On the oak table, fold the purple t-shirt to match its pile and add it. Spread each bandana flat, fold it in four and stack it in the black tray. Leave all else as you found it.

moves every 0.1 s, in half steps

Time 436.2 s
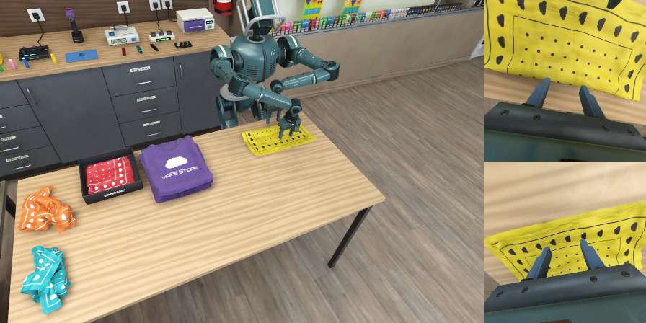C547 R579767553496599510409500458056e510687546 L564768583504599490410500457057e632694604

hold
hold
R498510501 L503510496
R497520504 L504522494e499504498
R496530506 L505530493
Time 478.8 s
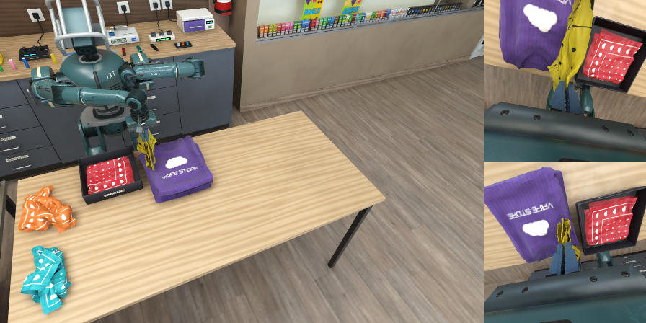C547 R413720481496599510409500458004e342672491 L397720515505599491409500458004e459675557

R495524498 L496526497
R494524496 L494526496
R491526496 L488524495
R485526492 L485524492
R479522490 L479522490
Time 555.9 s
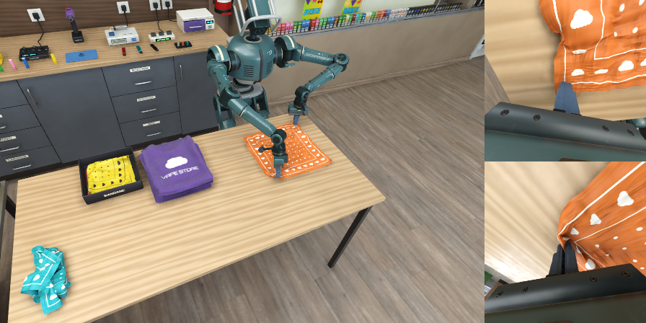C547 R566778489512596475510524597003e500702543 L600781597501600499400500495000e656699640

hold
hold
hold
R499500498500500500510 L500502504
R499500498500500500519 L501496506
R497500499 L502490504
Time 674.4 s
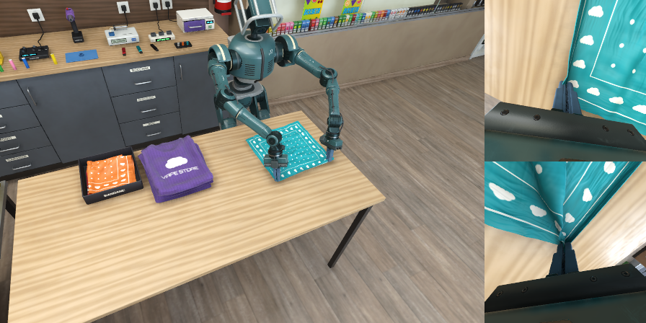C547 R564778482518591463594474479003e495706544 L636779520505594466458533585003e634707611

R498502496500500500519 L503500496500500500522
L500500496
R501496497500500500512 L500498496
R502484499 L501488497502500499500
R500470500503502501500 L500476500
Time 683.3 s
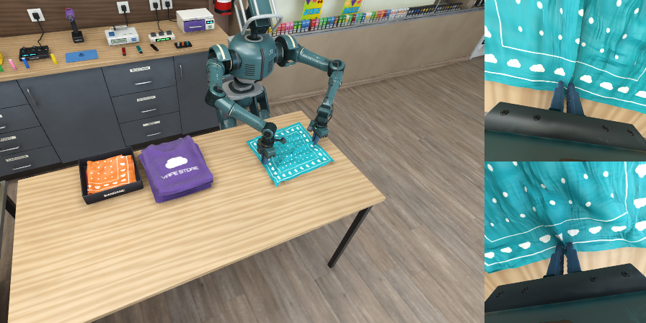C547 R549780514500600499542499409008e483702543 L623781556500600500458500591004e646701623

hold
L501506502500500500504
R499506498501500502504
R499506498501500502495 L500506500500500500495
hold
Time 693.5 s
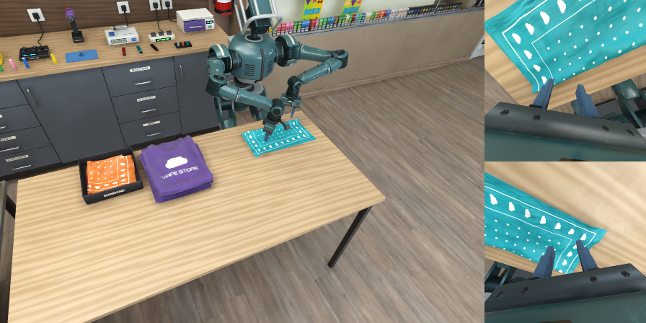C547 R554761543494599513454509412046e484688543 L584762592498600503403498522044e648688627

R521502501496518502500 L484502490496480500500
R523502502496520502503 L481502489496480500505
R531504504496526502500 L476504488495474498500
R539506507496532502500 L468506482495468498507
R545508508497534504500 L466508482493466499500
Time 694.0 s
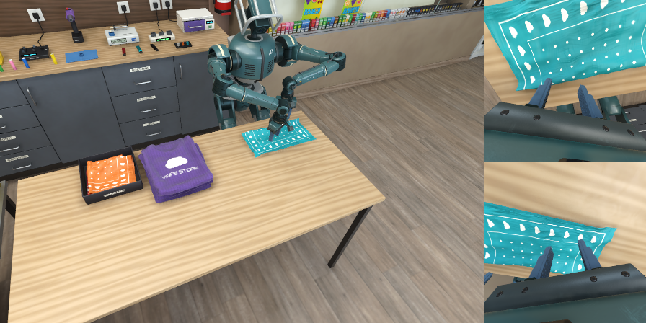C547 R563762544495599511433505426049e491688544 L577763588500600498400500497051e644688621

R546510510497532504505 L467508483493466499500
R544512511496530502500 L467510483495468498500e469498466
R542512512496530502500 L467512483495470498503
R540512513496528502500 L469512484495472498500
R539512514496526502504 L473512487496474500500
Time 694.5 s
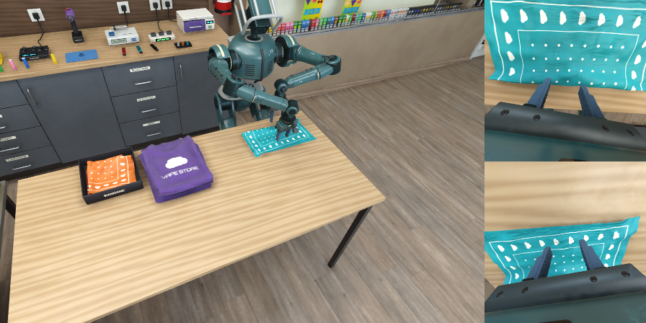C547 R575766548495599510415501447058e503690547 L569766584503600493405501469054e635689612

R534512514496524502500 L473510487496476500500
R529510512498520501500 L477510490496480500500
R517506507 L486506494497488499500
R508502503500504500500 L496502497500496500503
L500500500500500500500
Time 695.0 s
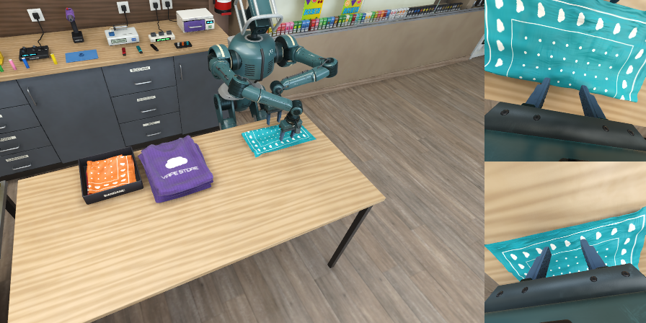C547 R580768550496599510409500458058e510691549 L565768582505599491410500457057e630691607

hold
hold
hold
R500512500 L500510500
R500522500 L501522502500500500497
R502530499 L501530502
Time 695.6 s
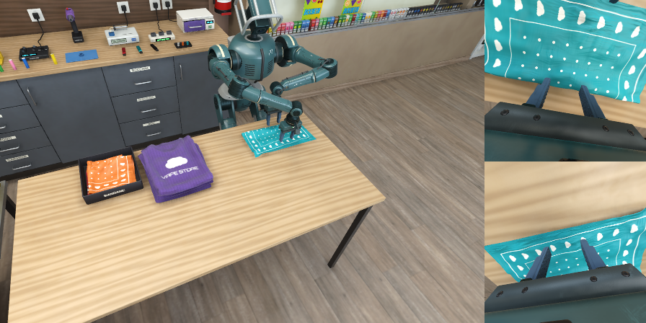C547 R580770550496599510409500458058e510693549 L565770582505599491409500457054e630692607

R501534497 L499532503
R500538500 L498534501
R500536500 L500534500
R500532500 L500530500e493512495
R500524500 L500524500
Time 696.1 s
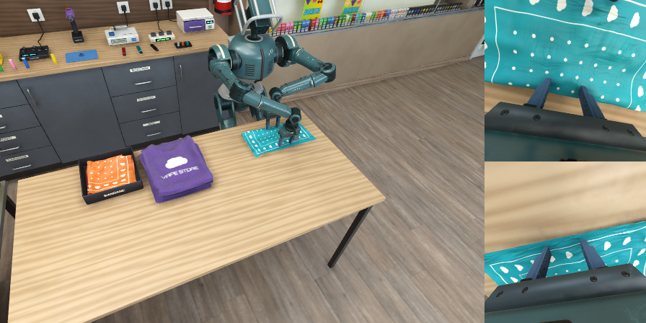C547 R580779550496599510409500458058e512698549 L565779582505599491409500458054e629697606

R500514500 L501514502
hold
L500504500
hold
R498510501498500501496 L500504500500500500495
hold
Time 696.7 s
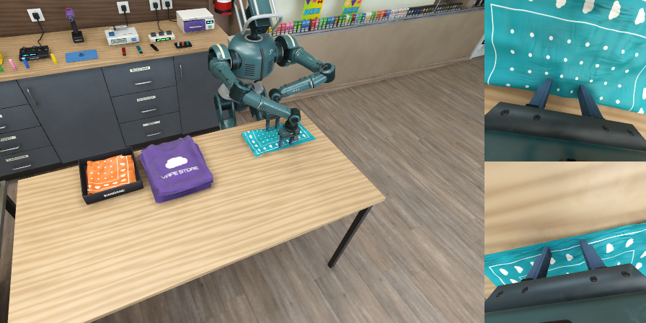C547 R580780550497600509409501458054e512698549 L565781583505599490409501458050e629698606

R497510499501500502500
hold
R497510499501500502496 L502504499501500502497
hold
hold
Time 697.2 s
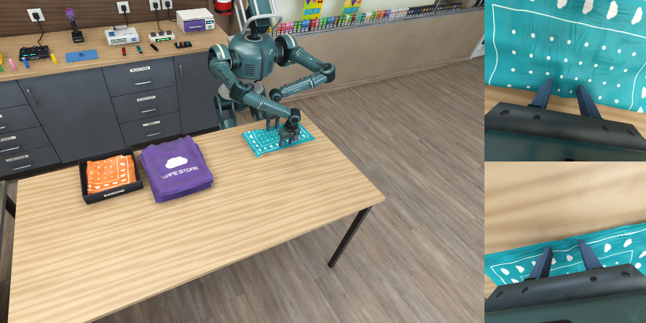C547 R580780550497600509409501458051e512699549 L565781583504599491409500458047e629698606

R497510499501500502496 L500504500500500500495
hold
hold
hold
R497510499501500502496 L500504500500500500497
hold
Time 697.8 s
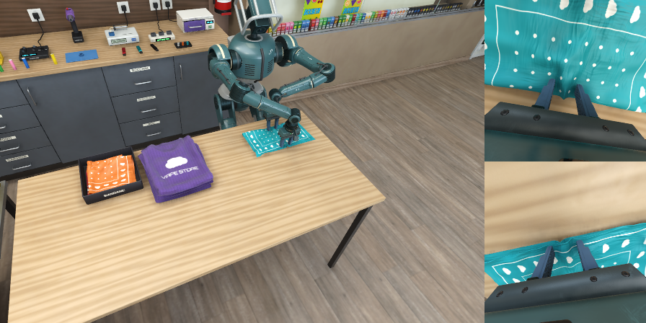C547 R580780550496599509409501458043e512699549 L565781583505599490409500458039e629698606

hold
R497510499499500503496 L502504499501500502495
hold
hold
hold
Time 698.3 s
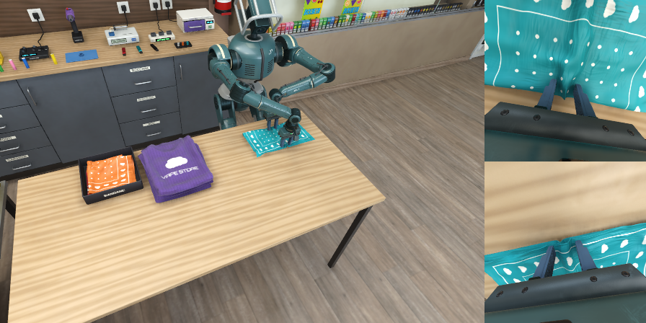C547 R581780550496600509409500458040e512699549 L565781583504599491409500458034e629698606

R496510500501500502496 L500504500500500500496
hold
hold
R496510500501500502496 L500504500500500500496
hold
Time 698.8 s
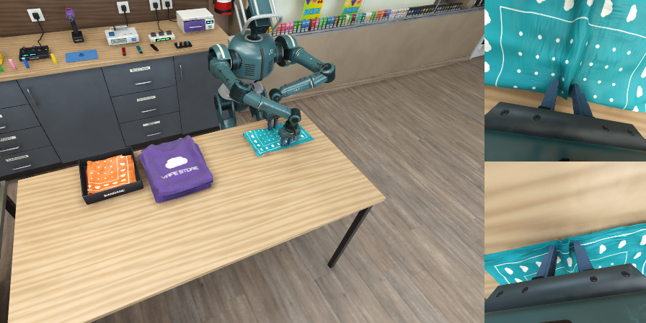C547 R580780550496600509410501457033e512699549 L565781583505599491410500457027e629698606

hold
R497510499501500502496 L502504499500500500496
hold
R496510502501500502496 L502504499500500500496
hold
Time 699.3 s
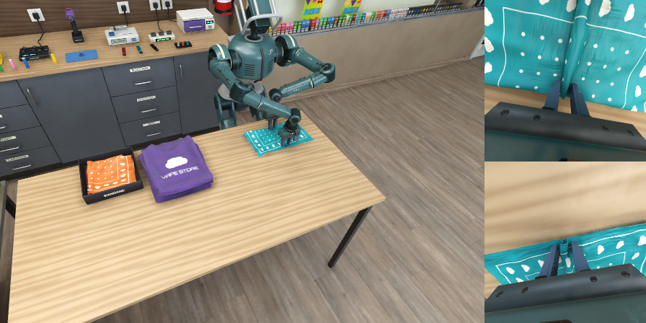C547 R580780550496600509410501457025e512699549 L565781583505599490409500457020e629698606

R496510500501500502496 L500504500500500500495
hold
hold
R498510501501502502496 L502504499501500502496
hold
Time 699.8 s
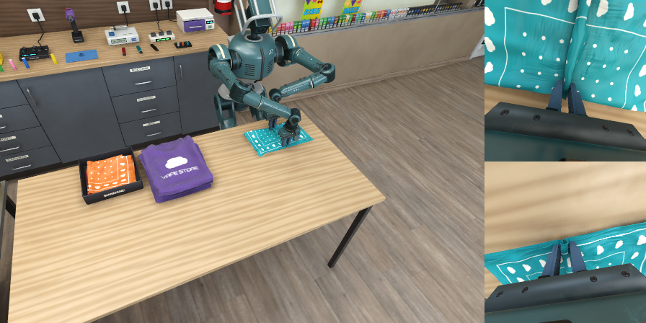C547 R580780550496600509409501458019e512699549 L565781583504599490409500457013e629698606

hold
hold
R496510500501500502495 L500504500500500500496
hold
hold
hold
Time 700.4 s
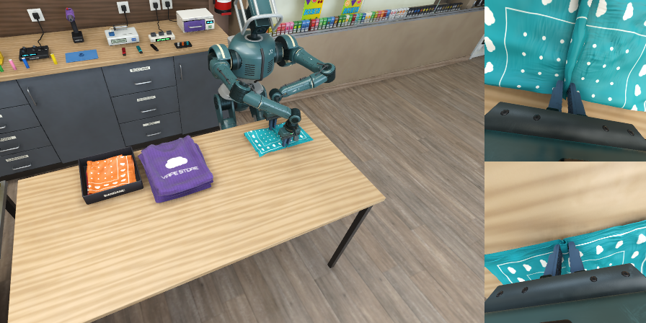C547 R581780550496599509409501458015e512699549 L565781583504599490410500457011e629698606

R496510500501500502496 L502504499502500499495
hold
hold
hold
R496510500501500502495 L500504500500500500495
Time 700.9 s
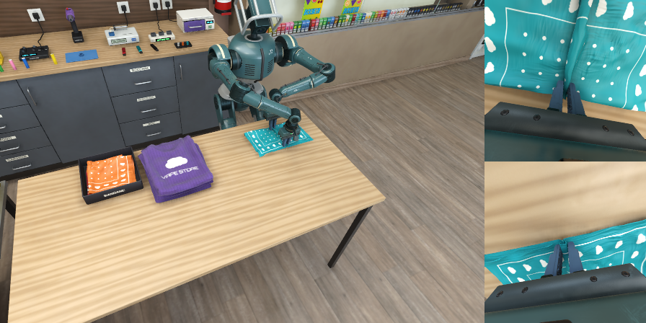C547 R581780550496600509409501458012e512699549 L565781583504599491410500457009e629698606

R496510500501500502504
hold
hold
R496510500501500502490
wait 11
R497496499 L500490500
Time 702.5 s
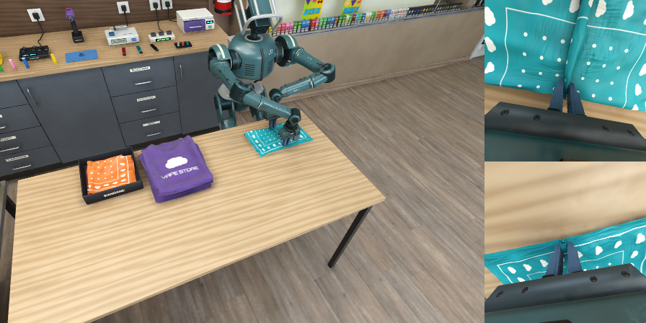C547 R581780550497600509409501458010e512699549 L565781583504599491410500457009e629698606

R497482499 L500476500
R497468499 L500466500
R500462500 L500464504
R502458499 L501460502
R500458500 L501458502
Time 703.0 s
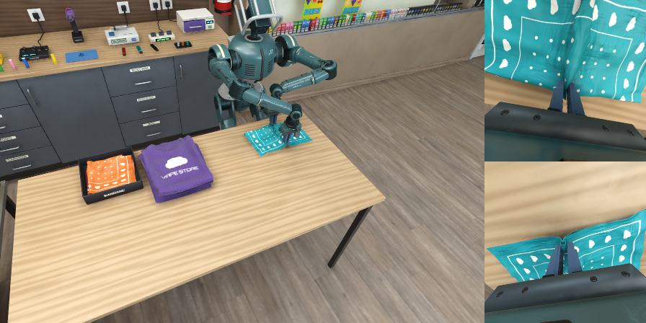C547 R580772550496599510409500458010e511694549 L565772583504599491410500457009e630693607

R500456500 L501456502
R500452500 L499456503e501466506
R503450501e497466504 L500452500
R501450502 L501450502
R501448502 L501448502
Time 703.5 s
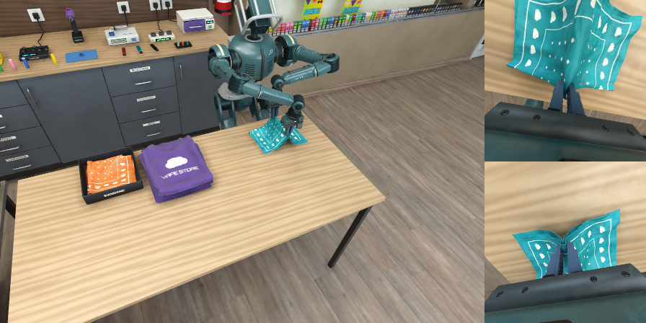C547 R580759550496599510409500458010e509686549 L565759583504599491410500457009e631685609

R500446500 L503446501
R502444499 L502444499499500498500
R502442499 L502444499
R503442501 L502444499
R503442501 L503444501
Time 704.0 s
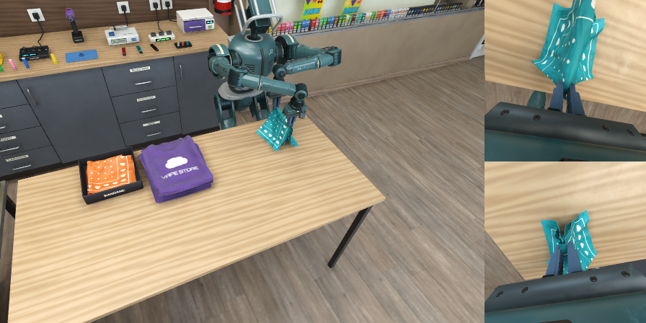C547 R581743550496599510409500458010e508679551 L565743583505599490410500457009e632677612

R503442501 L504444503
R504442503 L504444503
R507440505 L506442504
R512438505 L512438505
R517440507 L517440507
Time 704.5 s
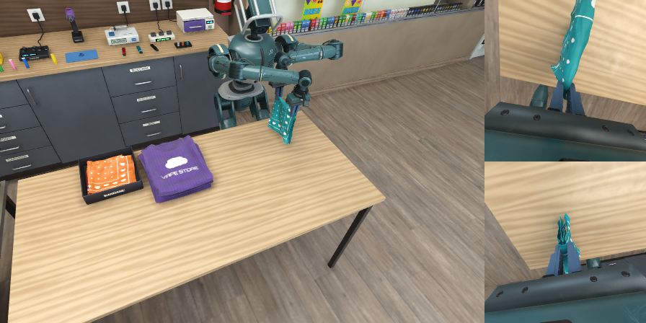C547 R582727551496599510409500458010e510672554 L567727584504599490409500457009e634670617

R521446510 L522446509e513474529
R524460512 L526462511
R527476513 L526478511
R530488514 L530490514
R532494515 L534494514
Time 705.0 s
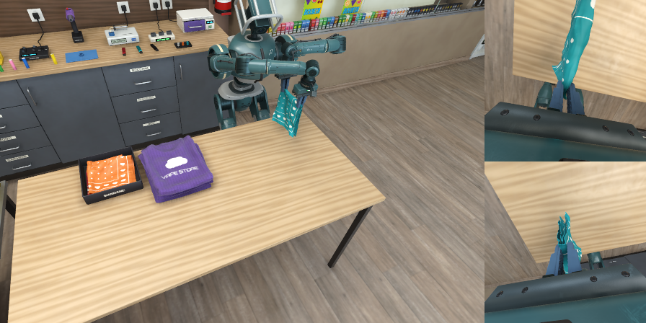C547 R589717554495599510409500458010e517669559 L574718587504599490409500457009e639667624

R536498517 L538496517
R539498518 L539498518
R540498517 L539498518
R540500517499500498500 L539500518
R539500518 L538500517
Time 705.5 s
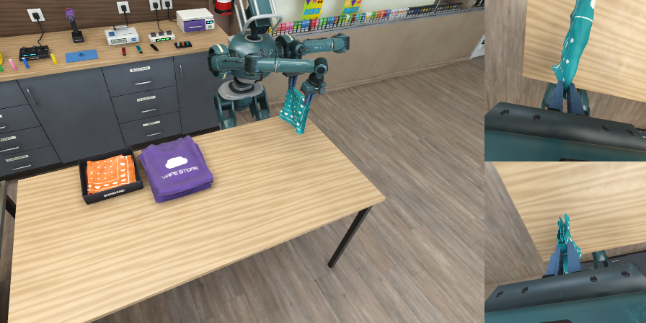C547 R600716559496599510409500458010e528670566 L584717592504599490409500458009e647670634

R535500516 L535500516
R521500510 L521500510
hold
hold
hold
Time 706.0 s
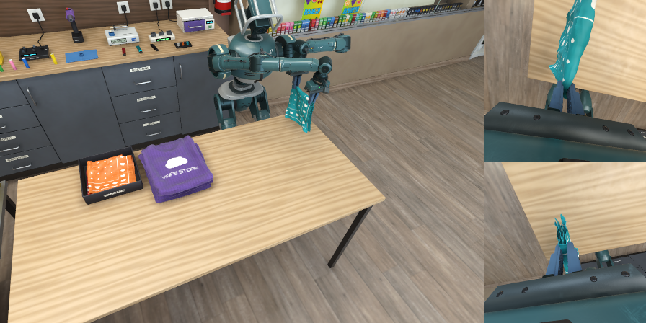C547 R604716561496599510409500458010e533672570 L589717594504599491409500458009e650671638

hold
hold
hold
hold
hold
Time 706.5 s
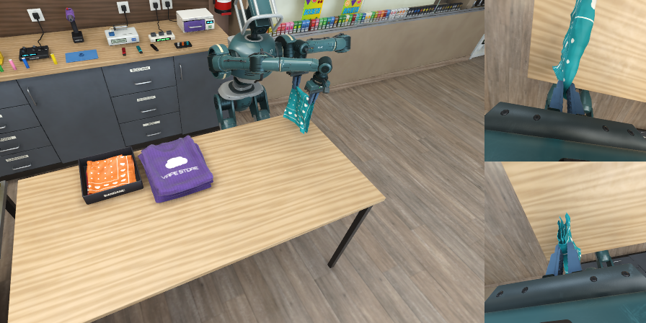C547 R604716561496599510409500458010e533672570 L589717594504599491409500457009e650671638

hold
hold
hold
hold
hold
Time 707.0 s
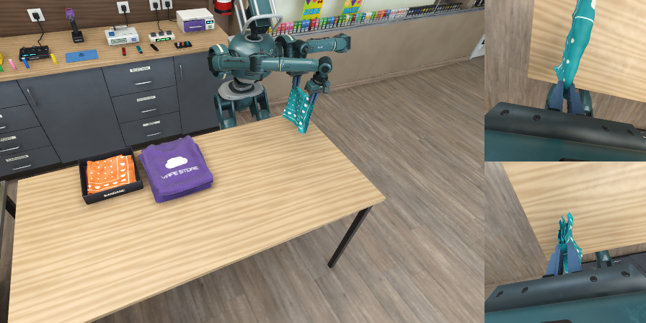C547 R604716561496599510409500458010e533672570 L589717594504599491409500457009e650671638

hold
hold
hold
hold
hold
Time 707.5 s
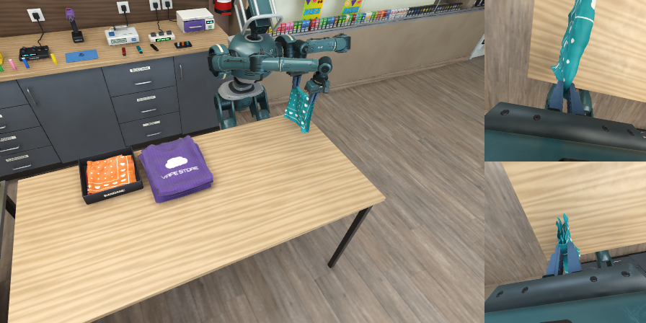C547 R604716561496599510409500458010e533672570 L589717594504599491409500458009e650671638

B500499500
B500497500
B500494500
B499492500
B499491500
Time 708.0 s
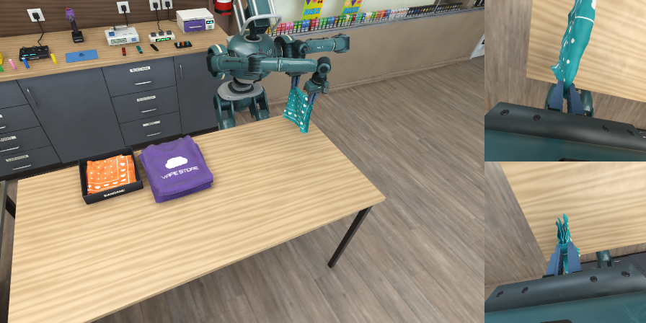C547 R602716560496599510409500458010e531672569 L587717594504599491409500458009e648671637

B500490500
B500488500
B499486500
B499485500
B499483500
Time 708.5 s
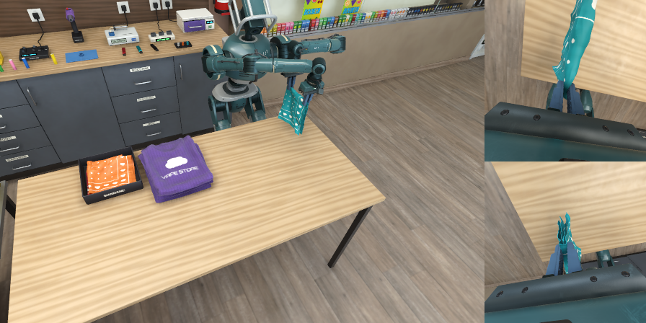C547 R596716558496599510409500458010e525672567 L580717591504599491409500457009e641671635

B499481500
L500500500 B499479500
B499478500
B499477500
B499476500
